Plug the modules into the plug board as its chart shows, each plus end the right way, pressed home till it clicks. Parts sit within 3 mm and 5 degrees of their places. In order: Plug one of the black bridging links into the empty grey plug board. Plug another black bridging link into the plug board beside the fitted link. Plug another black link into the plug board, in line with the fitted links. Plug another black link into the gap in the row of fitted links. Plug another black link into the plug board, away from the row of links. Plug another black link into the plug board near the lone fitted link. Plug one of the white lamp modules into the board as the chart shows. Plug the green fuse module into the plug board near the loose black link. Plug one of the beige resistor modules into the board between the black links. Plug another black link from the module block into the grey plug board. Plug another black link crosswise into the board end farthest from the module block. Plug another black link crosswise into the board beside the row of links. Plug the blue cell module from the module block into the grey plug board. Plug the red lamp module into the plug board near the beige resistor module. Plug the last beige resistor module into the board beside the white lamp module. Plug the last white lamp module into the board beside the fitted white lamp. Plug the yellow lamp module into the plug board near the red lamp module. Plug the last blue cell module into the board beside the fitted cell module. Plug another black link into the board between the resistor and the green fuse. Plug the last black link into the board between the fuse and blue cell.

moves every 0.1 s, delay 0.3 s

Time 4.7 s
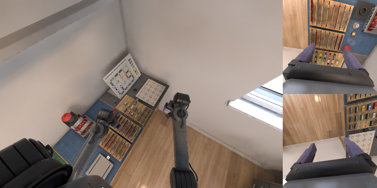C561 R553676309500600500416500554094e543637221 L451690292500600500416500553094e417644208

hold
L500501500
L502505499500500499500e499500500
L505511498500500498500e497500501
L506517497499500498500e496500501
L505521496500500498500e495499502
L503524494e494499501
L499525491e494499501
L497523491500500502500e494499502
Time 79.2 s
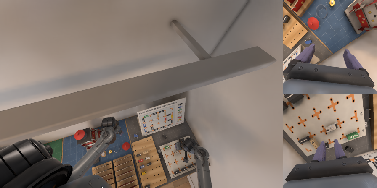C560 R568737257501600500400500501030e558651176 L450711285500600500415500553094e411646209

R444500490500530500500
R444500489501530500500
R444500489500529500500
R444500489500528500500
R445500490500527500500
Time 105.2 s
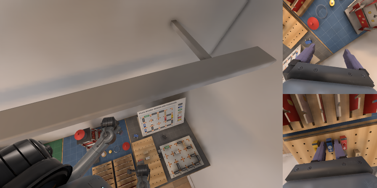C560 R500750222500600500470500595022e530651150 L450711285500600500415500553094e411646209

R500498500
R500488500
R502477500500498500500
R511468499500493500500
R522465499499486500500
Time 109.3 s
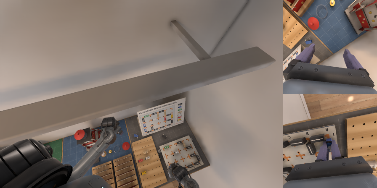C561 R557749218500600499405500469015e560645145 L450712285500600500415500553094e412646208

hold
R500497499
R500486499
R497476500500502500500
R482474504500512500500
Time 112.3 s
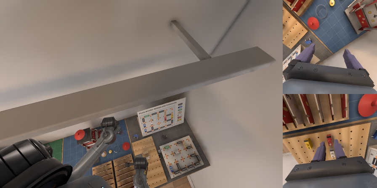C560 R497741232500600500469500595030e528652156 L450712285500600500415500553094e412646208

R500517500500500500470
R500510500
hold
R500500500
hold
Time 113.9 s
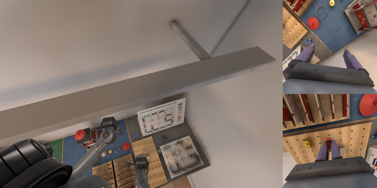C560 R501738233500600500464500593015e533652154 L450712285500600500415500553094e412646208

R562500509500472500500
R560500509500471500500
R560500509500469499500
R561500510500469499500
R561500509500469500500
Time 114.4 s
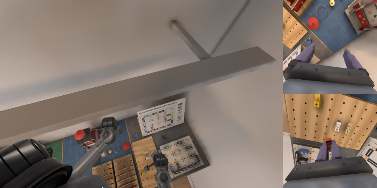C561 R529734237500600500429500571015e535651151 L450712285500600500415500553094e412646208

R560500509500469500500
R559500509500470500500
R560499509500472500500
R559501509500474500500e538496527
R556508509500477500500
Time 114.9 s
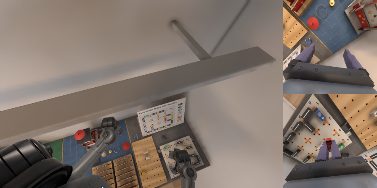C560 R565734242500600500401500513015e542653163 L450712285500600500415500553094e412646208

R550515508500481500500
R529521504500489500500
R510523501
R500516499
hold
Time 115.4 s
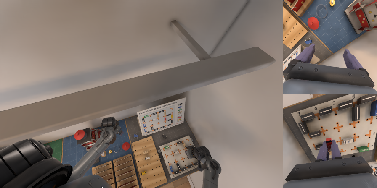C560 R593738247499600500404499472015e560650175 L450712285500600500415500553094e412646208

R500500500
hold
hold
hold
R500501500
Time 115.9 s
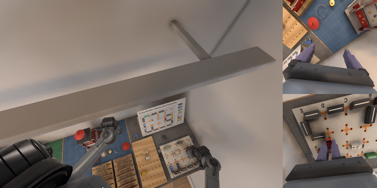C560 R595744247500600500405500470015e564648177 L450712285500600500415500553094e412646208

R499502500
R499503500
R499504500
R500505500
R500505501
R500506500
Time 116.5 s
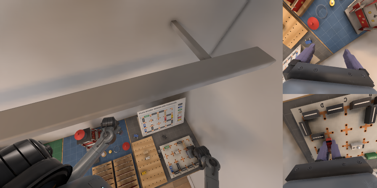C560 R595746247500600500405500470015e564648178 L450712285500600500415500553094e412646208

R500506500
R500506500
R500506500
R500508500
hold
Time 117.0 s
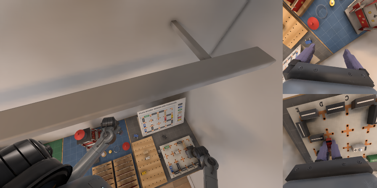C560 R595748247500600500405500470015e565648179 L450712285500600500415500553094e412646208

hold
R500504500500500499510
R500502500500500499515
R500501500
hold
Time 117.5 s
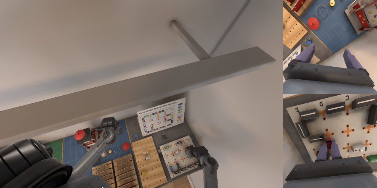C561 R595748247500600500405500470015e565648179 L450712285500600500415500553094e412646208

hold
hold
hold
R500498500
R500488500
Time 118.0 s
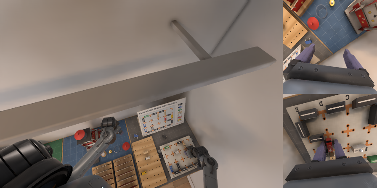C560 R595749247500600500405500470030e565648179 L450711285500600500415500553094e412646209

R496478500500498500500
R481475499500491500500
R463477500500484501500
R449487500500478501500
R444496501500473500500
R442500500500469500500
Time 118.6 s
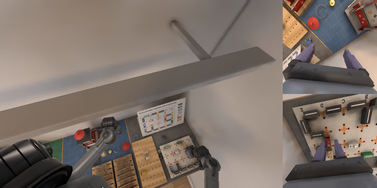C560 R590739247501600500408500461030e560650172 L450712285500600500415500553094e412646209

R442500500500468500500
R444500499500468500500
R444500500500467501500
R445500500500467501500
R444500500500467500500
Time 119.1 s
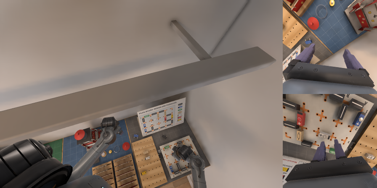C560 R559737247501600500442501419030e559650168 L450712285500600500415500553094e412646209

R443500500500468500500
R443500500499470501500
R445501500499473501500
R448503500500477500500
R463509500500485500500
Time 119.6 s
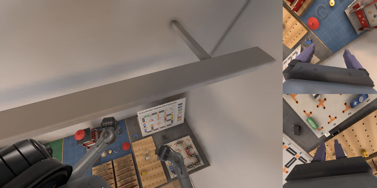C561 R528737247501600500500500400030e558651175 L450712285500600500415500553094e412646209

R480513500500492501500
R493509500
hold
hold
hold
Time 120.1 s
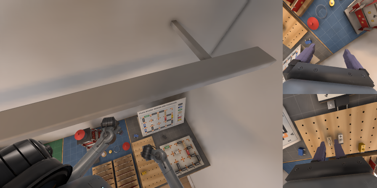C560 R508741247500600500530500405030e555651183 L450712285500600500415500553094e412646209

R500509500
R500518500
R500520500
R500517500500500500470
R500510500
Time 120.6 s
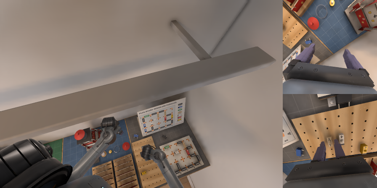C560 R508745247500600500531500405030e555651185 L450712285500600500415500553094e412646208

R500503500
hold
hold
hold
R500498500
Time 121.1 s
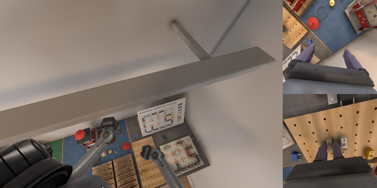C560 R508750247500600500531500405015e554650187 L450712285500600500415500553094e412646208

R500488500
R501476500500501500500
R511467501500506500500
R525465503500513500500
R540476506500523499500
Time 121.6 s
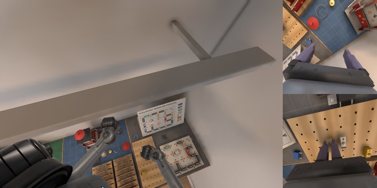C560 R508746247500600500530500405015e554650186 L450712285500600500415500553094e412646208

R549491507499530499500
R550498507499532500500e495502483
R548500506500533500500
R545500506500533500500
R544500507500533499500
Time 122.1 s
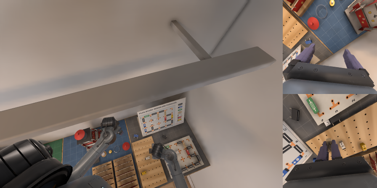C560 R526734250500600500493500400015e555651175 L450712285500600500415500553094e412646208

R544500507500533499500
R545500506500533499500
R547500506500532500500
R548501507500532500500
R548508507500530499500
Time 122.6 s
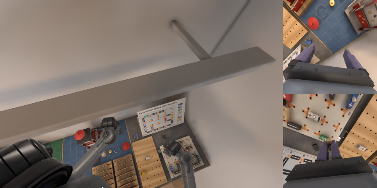C560 R554734253500600500430500428015e551652172 L450712285500600500415500553094e412646208

R543516507500525499500
R527522504500514499500
R510523502
R500515500501500500500
R499505500501500500500
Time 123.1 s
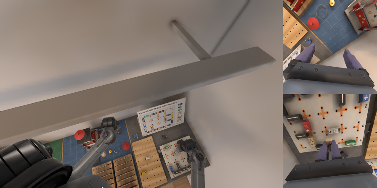C560 R576741257500600499405499469015e554651179 L450712285500600500415500553094e412646208

R500500499
hold
hold
R499501500
R499503500
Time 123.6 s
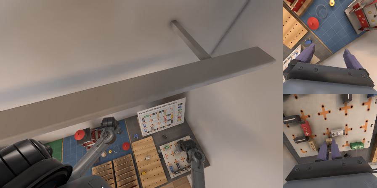C560 R577744256500600500405500469015e556651180 L450712285500600500415500553094e412646208

R499504500
R500505500
R500506500
R500505500
R500505500
R500506500
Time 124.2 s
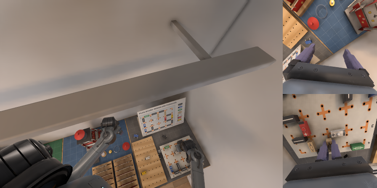C560 R576746256500600500405500469015e556651181 L450712285500600500415500553094e412646208

R500506500
R500507500
hold
R500507500
hold
